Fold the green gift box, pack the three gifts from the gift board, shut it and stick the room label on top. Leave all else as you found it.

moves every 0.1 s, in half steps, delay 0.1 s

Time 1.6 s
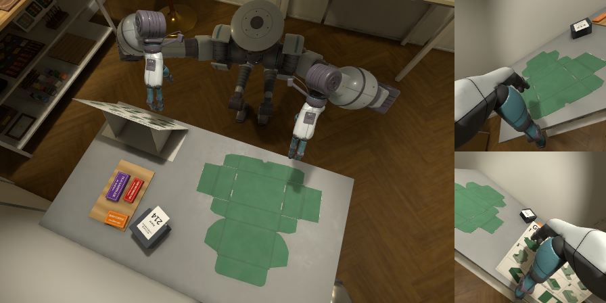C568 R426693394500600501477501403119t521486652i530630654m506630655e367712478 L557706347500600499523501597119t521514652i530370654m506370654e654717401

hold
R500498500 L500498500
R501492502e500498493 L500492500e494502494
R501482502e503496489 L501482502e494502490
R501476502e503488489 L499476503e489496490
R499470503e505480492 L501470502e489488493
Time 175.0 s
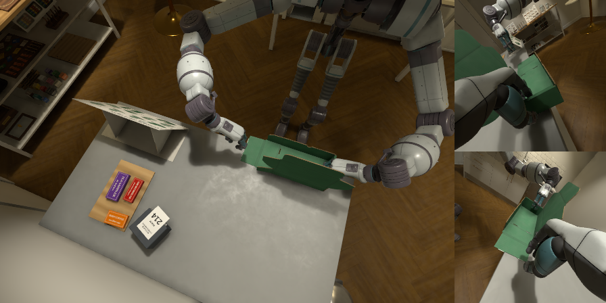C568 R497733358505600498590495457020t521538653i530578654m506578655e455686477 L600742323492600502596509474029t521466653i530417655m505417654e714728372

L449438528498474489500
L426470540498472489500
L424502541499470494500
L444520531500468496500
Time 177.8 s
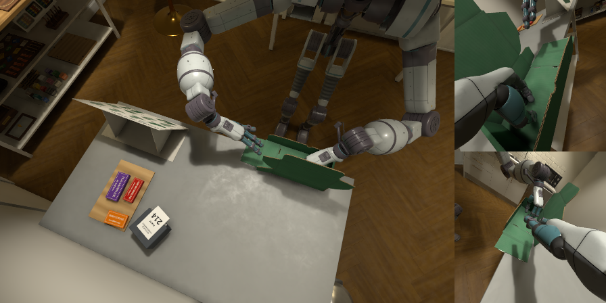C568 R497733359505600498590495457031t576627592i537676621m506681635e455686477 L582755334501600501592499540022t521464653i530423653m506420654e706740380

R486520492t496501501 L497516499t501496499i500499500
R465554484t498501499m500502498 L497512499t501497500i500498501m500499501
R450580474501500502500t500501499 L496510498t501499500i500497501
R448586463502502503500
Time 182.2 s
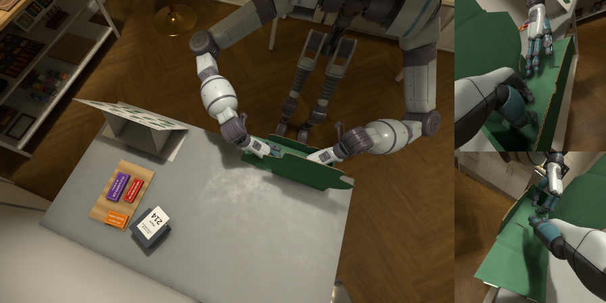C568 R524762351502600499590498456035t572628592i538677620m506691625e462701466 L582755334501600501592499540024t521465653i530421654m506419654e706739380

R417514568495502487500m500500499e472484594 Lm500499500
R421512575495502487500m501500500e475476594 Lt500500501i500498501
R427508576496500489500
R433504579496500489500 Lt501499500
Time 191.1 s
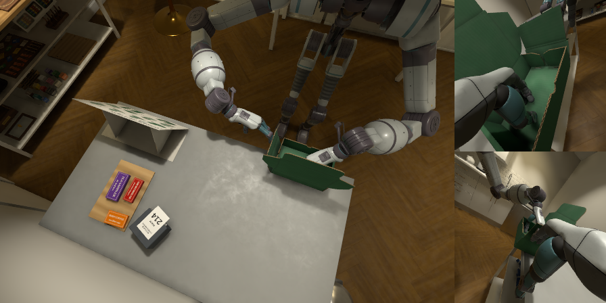C568 R524741369535592481580460456115t521489652i530622655m506626654e458701495 L582755334500600500592500540025t521466652i529422654m506418654e707740380

R517480462500488496500t500511501i500491500m500490500
R518480464498488497500i500491500m500490500
R518480464498490497500i500490500m500490500
R516480465499490494500t500502498i500490500m500490500
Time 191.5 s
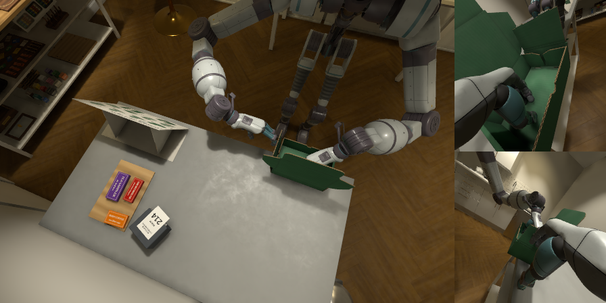C568 R529736362539591483583458463089t521502654i530610654m506612654e460705484 L582755334500600500592500540025t521466652i529422654m506418654e707740380

R517490474497494490500t500506499i500489500m500490500
R519500484496498489500t500509499i500489500m500490500
R519506489495500487500t500510500i500489500m500490500
R517508490495500487500t500510500i500490500m500489500e510520501
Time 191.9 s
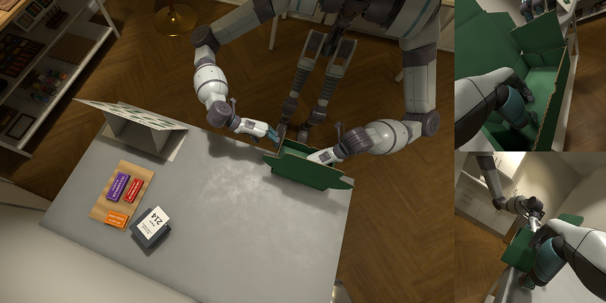C568 R533734358546587482581451468067t521509653i530596654m506599654e463710480 L582755334500600500592500540025t521466652i529422654m506418654e707740380

R520510490495500487500t500511500i500496500m500489500e512520500
R522510489495500487500t500511500i500496500m500496500e514524501
R522512489495500484500t500511500i500496500m500497500e516530500
R519512489495500484500t500499500i500500501m499500500
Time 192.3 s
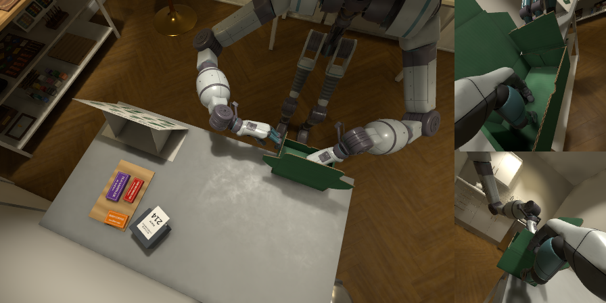C568 R538735356554581479576442470045t521523653i530588654m506588654e466715480 L582755334500600500592500540025t521466652i529422654m506418654e707739380

R521512488495500487500t500505499i500496499m500496499
R521510488495500487500t501514498i500489498m500494499
R520512490496500486500t502525495i500483496m500492498
R520516490496500486500t502521495i500487497
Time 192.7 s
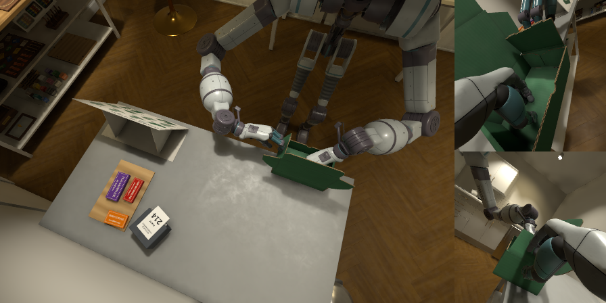C568 R542736354562574476569433472026t522534652i530579653m506582653e470722479 L582755334500600500592500540025t521466652i529422654m506418654e707740380

R517518490495502487500t499492502i500509502m500506502
R517520490497500490500m500510504 Lt501499500
R515512491503500505500i500515504m500512504
R515504491508500521500i500512502m500508502
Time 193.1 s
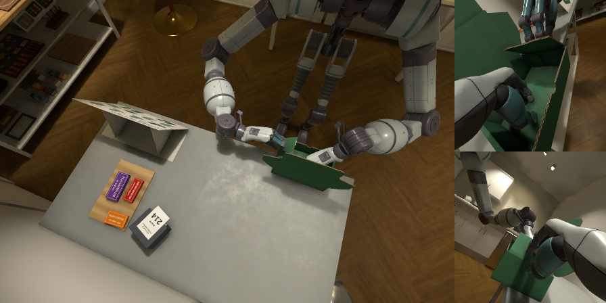C568 R545738353568568473563427474029t522533653i530581653m506584654e473726478 L582755334500600500592500540025t520466652i529422654m506418654e707740380

R508500493507500519500i500507501
Ri500503500
Ri500498500m499501501
Ri500496500 Lt501498500
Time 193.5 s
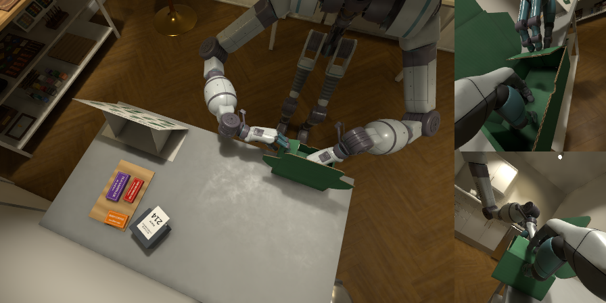C568 R547738352561576476570435472039t521530653i530589655m506590655e471722477 L582755334500600500592500540025t521466652i529422654m506418654e707740380

R501502497501500502500m500499501
R504502495504500511500m500498500e488476491
R506502494510500520500m500498500
R505502492510500524500m500497500
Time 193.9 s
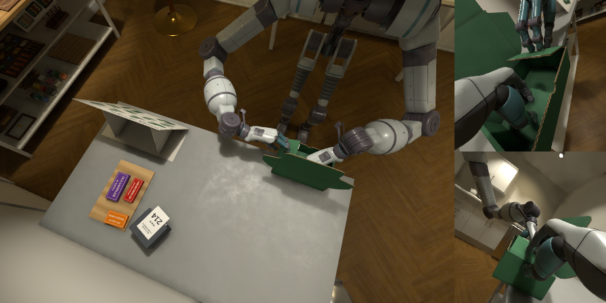C568 R547738352557579477573439471036t521530653i530586655m506589655e469718475 L582755334500600500592500540025t521466652i529422654m506418654e707739380

R506504494510500524500
R506502494510500524500m500497499
R506502494511500526500m500497499
R508502493511500526500
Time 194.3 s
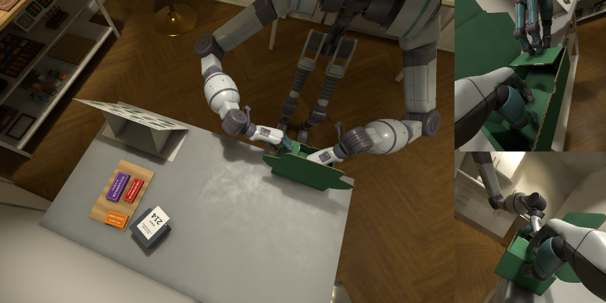C568 R548739352542589483583455467036t521530653i530586655m505588655e466711469 L582755334500600500592500540025t521466652i529422654m506418654e707739380

R508504493509500523500m500497499e490466468
R500512496
R493518500501500497500m501498500
R491522501495500484500
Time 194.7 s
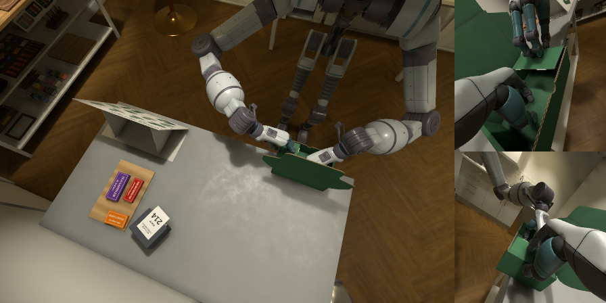C568 R548740351531594488588467465035t521530653i530586655m505586654e465708466 L582755334500600500592500540025t521465652i529422654m506418654e707740380

R492524498493500481500t500501500i500498500m500498500
R497528495498500492500m500499500
R501530490502500508500t501505499i500495499m500498499
R503532489510500520500 Lt501499500
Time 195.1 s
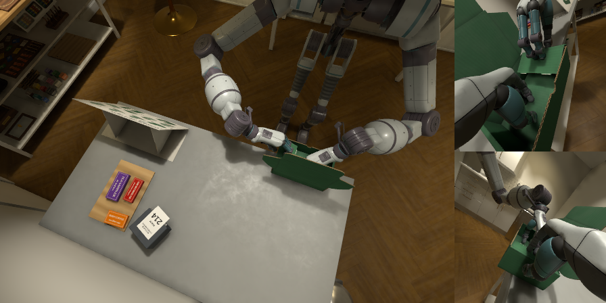C568 R548744351538591485585459466033t521531653i530584655m506585654e466711468 L582755334500600500592500540025t520465652i529422654m506418654e707740380

R504530491511500526500
R503528493510502524500t500502500m500499500
R502526496509502523500t500502500
R502524496509500523500t500503500i500496499m500498500
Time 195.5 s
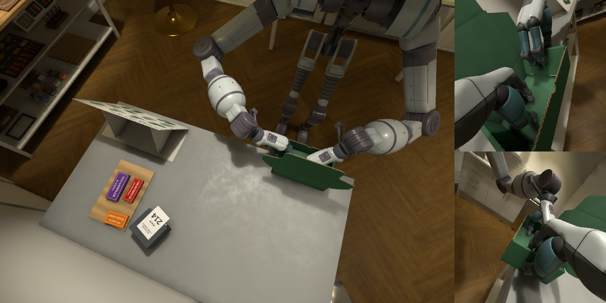C568 R548750351522597491590476463027t522535652i530583654m506584654e466708462 L582755334500600500592500540025t521465652i529422654m506418654e707740380

R504520495509500523500t500504499i500495499m500498500
R504520495507500519500t500504499i500494499m500497500e503482470
R502518496506500515500t500505499
R501514497503500510500t500506499i500495499m500498500
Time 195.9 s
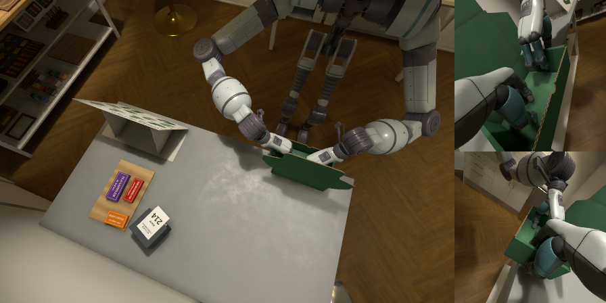C568 R548753350508600497592492463022t522538652i530580654m506581654e467705456 L582755334500600500592500540025t521465652i529422654m506418654e707739380

R499514498503500505500t500507499i500494499m500498500
Rt501508498i500493498m500497499
Rt501509498i500492498
hold
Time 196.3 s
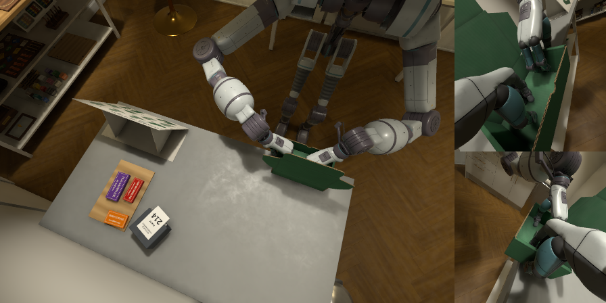C568 R549754350505600498593495462021t522539652i530579654m506580654e467704455 L582755334500600500592500540025t521465652i529422654m506418654e707739380

Rt501510497i500491498m500497499
Rt501511497m500496499
Rt501512497i500490498
Rt501509497i500492498m500497499
R496514498t500503499i500498499m500499499
R495514499t500499500i500501500m500501500
R493516500
Rm500501501 Lt501498500i500498500
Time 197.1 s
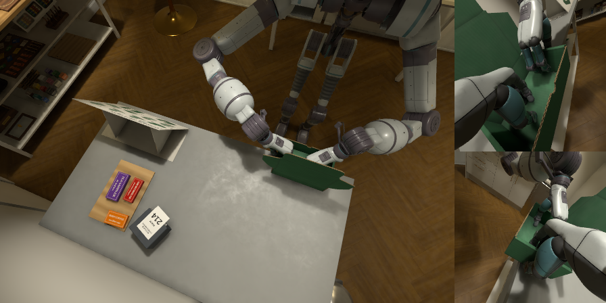C568 R548754351505600498593495462024t522538652i530582654m506582654e467705455 L582755334500600500592500540025t521465652i529422654m506418654e707740380

R495512499t501510498i499492498m500496499
Rt502520495i499486496m500493498
Rt502522493i499483495m500491497 Lt501497500m500501500
R495508499 Lt501496500i500501500
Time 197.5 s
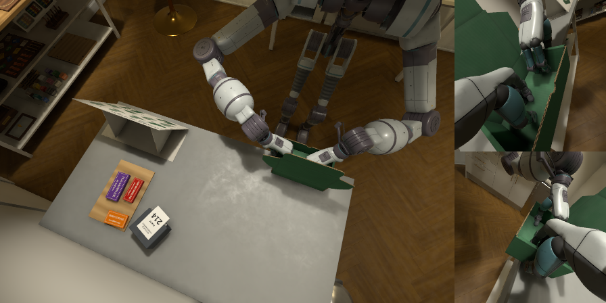C568 R548755351505600498593495463021t522541652i530582654m506583654e467705456 L582755334500600500592500540025t521465652i530421654m505418654e707739380

R493506500498500492500
R491506501494500482500
R491504501492500479500t502520493m501493498 Lt501497500i500499500
R495502499492500479500 Lt501498500
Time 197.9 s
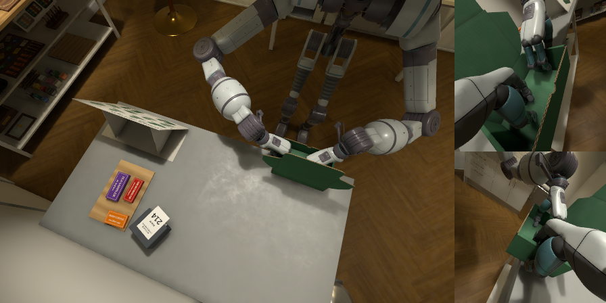C568 R547755351514599495592485463013t522545651i529577653m506578653e467707460 L582755334501600500592499540024t521465653i529421654m506419654e707739380

R498500497495500487500i500487496m500494498 Lt501499500i500498501m500499500
Rm500495499
Rt502516495i500488497m500495499 Lt501499500i500498501
Rt502517495i500490497 Li500497501
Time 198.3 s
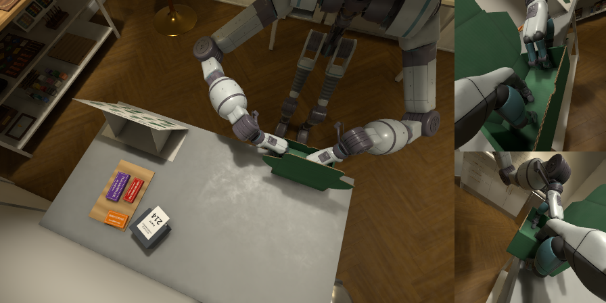C568 R547755351519598493591480463006t522547650i529573653m506574652e466709463 L582755334501600500592499540025t520466653i529422654m506418654e706739380

Rt502518494i500490497m500496499 Lt501500501
Rt502519494i500490497m500496499
L500520500
Rt502519493i500489496m500496499 Lt501500500
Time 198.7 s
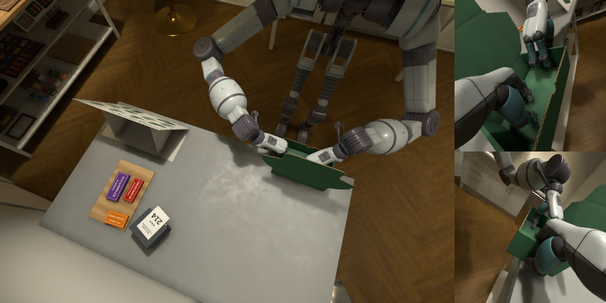C568 R547755351519598493591480463004t522547651i530571653m506573653e466709463 L582755334501600500592499540025t520465653i529421654m506418654e706739380

R507502496501500502500
R509502495503500510500
R509504495507498516500m500496498
R510504494510498520500
R510506494510500520500
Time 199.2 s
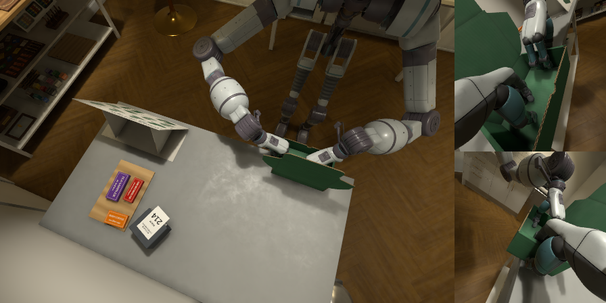C568 R547755351510599496592489463004t522547651i530571653m506572652e467706458 L582755334500600500592500540025t520466653i529421654m506418654e707739380

R510506494508500521500
R509508495507500516500
hold
R505506497501500502500t502520492i499491497
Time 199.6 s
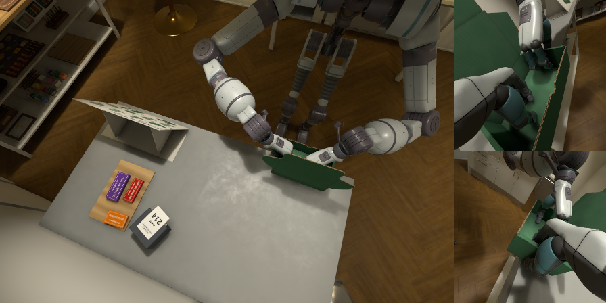C568 R547755351497600501593503463004t522547651i530570653m506572652e468704453 L582755334500600500592500540025t520465653i529421654m506418654e707739380

hold
hold
R502506496500498496500t501511496i500495498m500498499
R502504496499498494500t500501500i500499500m500499500
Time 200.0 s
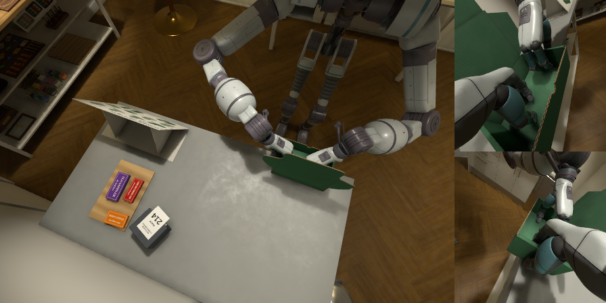C568 R547755351497600501593503463004t522546651i529570653m506572652e468704453 L582755334500600500592500540025t520465653i529421654m506418654e707739380

R500504496498500492500t500499500i500501500m500501500
R498502497498500492500
R498502497498500492500i500502500m500502500
R496500498498500492500t500500499m500502500e494498510
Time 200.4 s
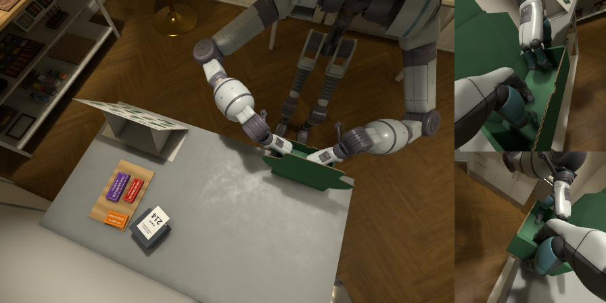C568 R547755351502600499593498463008t522543652i529572653m506573652e467705455 L582755334500600500592500540025t520465653i529421654m506418654e707739380

Rt500497499i500504500m500505500
Rt500492501i500507501m500506502
Rt500492502i500508501m500506502
hold
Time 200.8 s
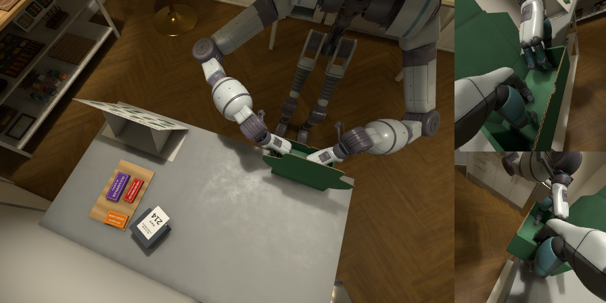C568 R547755351505600499593495463019t522538652i529578653m506578653e467704456 L582755334500600500592500540025t520465653i529421654m506418654e707740380

Rt500497501m500503501
Ri500501501
R499486498499500498500 L500516500
R500456500 L500512500
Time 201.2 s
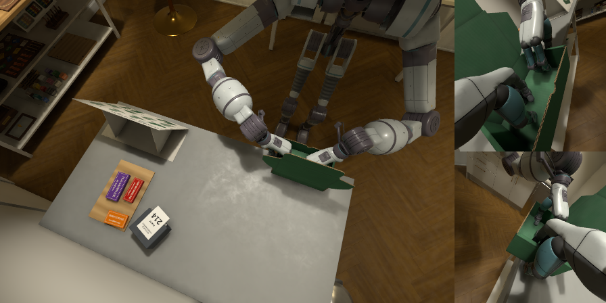C568 R547755351505600499593495463027t521534653i529582655m506582654e466704456 L582755334500600500592500540025t520465653i529421654m506418654e707740380

R498430501498500497500 L500510500
R499424503
R488434507501500497500
R472446512501500497500
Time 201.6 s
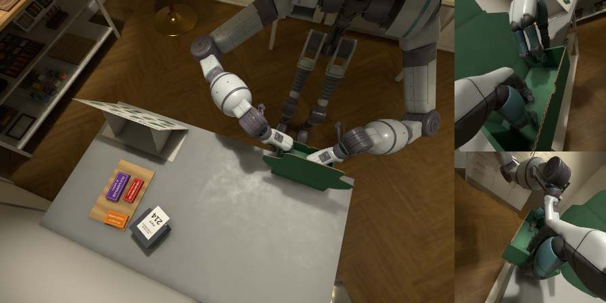C568 R547740351507600497593492463028t522534653i529582655m506582654e464699457 L582755334500600500592500540025t520465653i529421654m506418654e707740380

R469468511501500497500
R482486506
hold
hold
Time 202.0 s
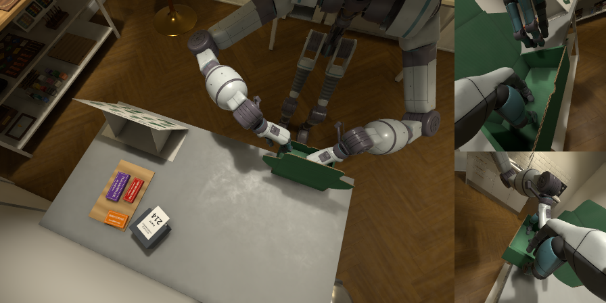C568 R542734353508600497593491463028t522534653i529582655m506582654e462697459 L582755334500600500592500540025t520465653i529421654m506418654e707740380

hold
hold
R500502500e497494499
hold
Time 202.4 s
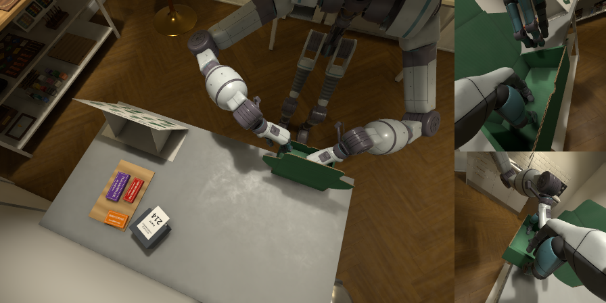C568 R542734353508600497593491463028t522534653i529582655m506582654e462697459 L582755334500600500592500540025t520465653i529421654m506418654e707740380

hold
hold
R502510499
R502520499
R500530500
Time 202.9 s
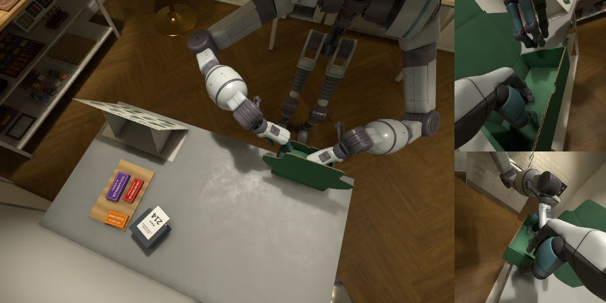C568 R543735353508600497593491463028t522534653i529582655m506582654e462697459 L582755334500600500592500540025t520465653i529421654m506418654e707740380

R499534498
R499538498
R497544499
R496542500 L499510498
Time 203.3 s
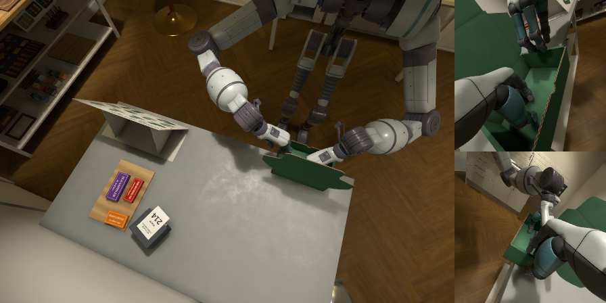C568 R544739353509599496592490463027t522534653i529582655m506580651e463699460 L582755334500600500592500540025t520464653i529420654m506418654e707740380

hold
R491538501
Rm500503505
Ri501500499m500504506
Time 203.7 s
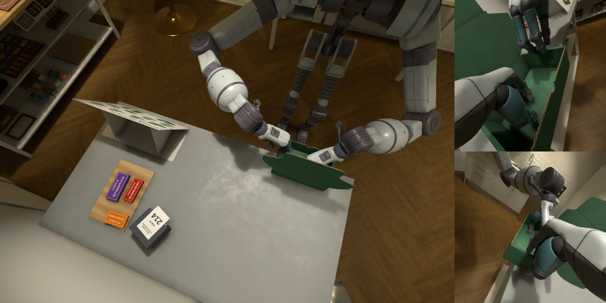C568 R544739353510599494592488464026t522534653i530582655m506579649e463700461 L582755334499600500592501540025t520464653i529420654m506418654e707740380

Rm500504507
R491532501m500505508
R491510501
R490486503i500500501m500508509
R487468513505506504500m500509507e486472508
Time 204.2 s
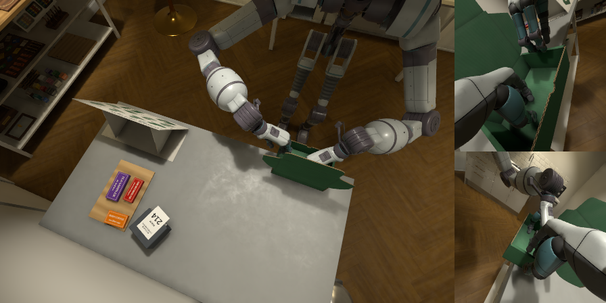C568 R543737354509599496592490463028t522534653i530582654m506582656e463699461 L582755334500600500592500540025t520465653i529420654m506418654e707740380

R483454526504512502500e478464529 L497510495
R471454552503520501500m500498497e468460568 L492510475
R458462574500528500500m500496496e463456601 L486510450
R448470585500532500500m500495496e463450622 L481510437
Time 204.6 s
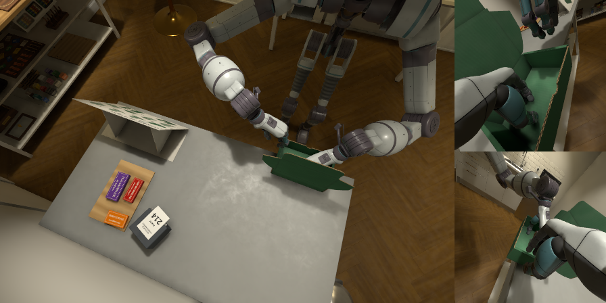C568 R537728364507600496586491450029t522534653i530582655m506585657e456691474 L581755329500600501592500540027t523467653i530420654m506418654e704739378

R449470586502532499500e469444628 L481510432
R453472586502532499500 L482510431
R457476588502532499500 L483510433498498501500
R459482592502532499500 L482510434
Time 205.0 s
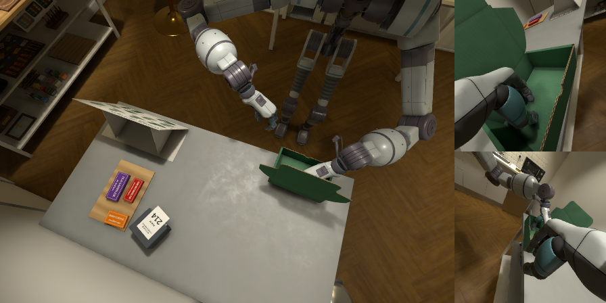C568 R527722382506600494572491431028t522534653i530582655m506582655e451678501 L576755316500600501591500540027t523467653i530420654m506418654e697736373

R460486594502532499500 L483510433
R460488594500532500500 L482512434
R463488594500532500500 L482512431
R463488594502532499500 L482512431
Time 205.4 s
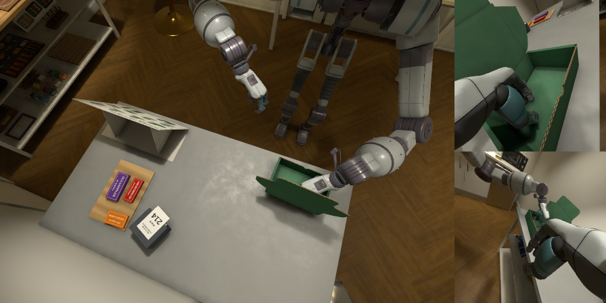C568 R519719403504600492553491416028t522534653i530582655m506582655e454657530 L573754303500600501591500541028t523467653i530420654m506418654e690733368

R466490588501530497500e551394616 L483512433
R478496553502520499500 L483512433
R491500517 L481512432
R498504497502500499500 L480512431497498499500
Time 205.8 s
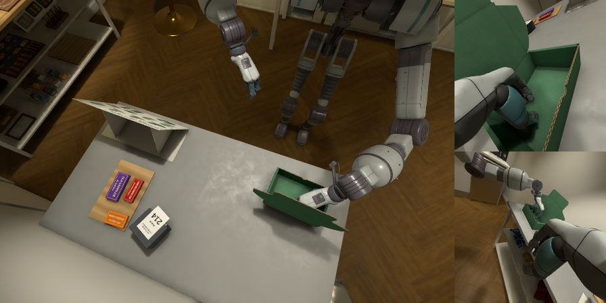C568 R515717416504600492540491409028t522534653i530582655m506582655e461643546 L569754290500600501591500541027t523467653i530420654m506418654e681729363

L481512430
L483512433
L484512438
L490512459
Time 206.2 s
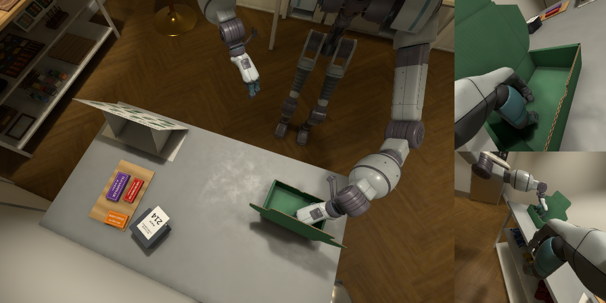C568 R514717415504600492540491409028t522534653i530582655m506582655e461643546 L565754276500600501591500541027t523467653i530420654m506419654e672723358

L496512481
hold
hold
L503494501
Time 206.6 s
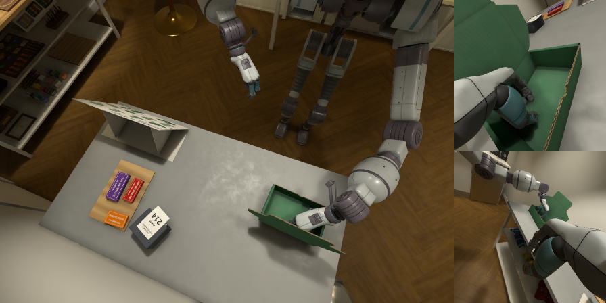C568 R514717415504600492540491409028t522534653i530582655m506582655e461643546 L564754274500600500591500541027t523467653i530420654m506418654e670723357

L505470504i500498500
L503432505t499505500i500494500m500494501
L504406507t500514501i500485501m500486501
L511400514t500519500i500481500m500483500
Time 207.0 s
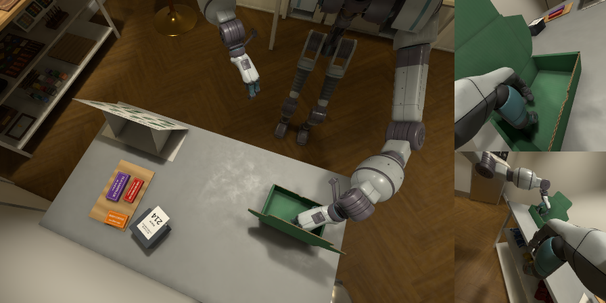C568 R514717415504600492540491409028t522534653i530582655m506582655e461643546 L565742275500600500591500542039t521471653i530412655m506412655e672719355

L523410523t500515500i500486500m500486500
L546434538500504500500
L566458552500506500500
L581478561500506500500e590512518
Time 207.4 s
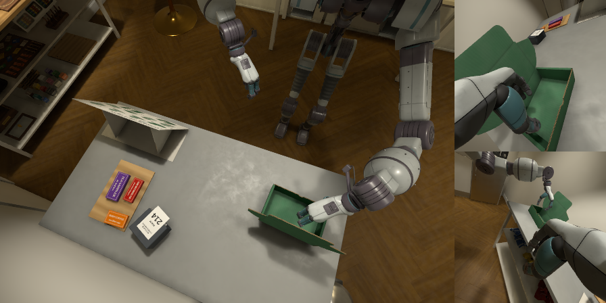C568 R514717415504600492540491409028t522534653i530582655m506582655e461643546 L574727283500600499592501540067t521486653i530398655m505398655e681717355

L585484564500506500500t500501500
L583490565502508499500
L580490564500508500500
L580490564500506500500
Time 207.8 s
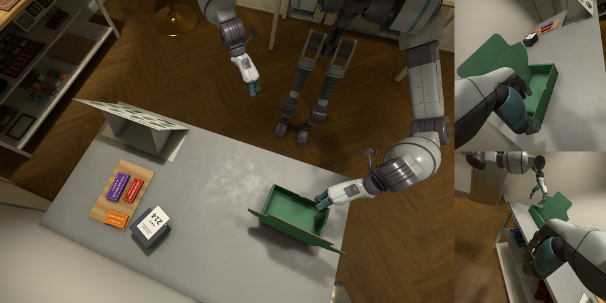C568 R514717415504600492540491409028t522534653i530582655m506582655e461643546 L591724296499600496594502535068t521487653i530398655m505398655e701720361

L583492565502506499500
L582490563502506499500
L582490563501508497500
L583490565499508498500
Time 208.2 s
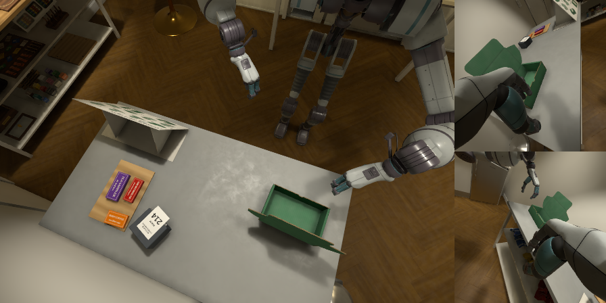C568 R514717415504600492540491409028t522534653i530582655m506582655e461643546 L608722309499600495595502531068t521487653i530398655m505398655e720720370

L583488565500506500500
L582490563502506499500
L582488563502506499500
L582490563500508500500
